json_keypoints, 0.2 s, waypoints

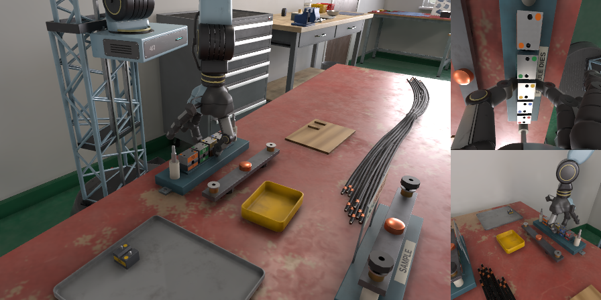R 502 -339 52, -5 0 -100, -97 25 5, 26, tips 0 -26 175, 30 115 165, 0 22 177, -30 116 164. Camera 812 -1107 477, -29 84 -47, 94 34 3
{"arm": {"points": [508.4, -339.2, 172.2, 524.2, -344.4, 51.1, 480.2, -332.8, 53.5], "thumb": [0.0, -26.4, 175.2], "index": [30.3, 114.7, 164.7], "middle": [0.0, 22.5, 177.0], "ring": [-30.3, 116.0, 164.4]}}

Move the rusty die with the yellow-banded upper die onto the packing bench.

{"arm": {"points": [508.4, -339.2, 194.0, 517.0, -342.6, 73.4, 487.4, -334.8, 74.9], "thumb": [0.0, -16.4, 172.2], "index": [30.3, 112.7, 166.7], "middle": [0.0, 9.5, 173.0], "ring": [-30.3, 115.0, 164.4]}}
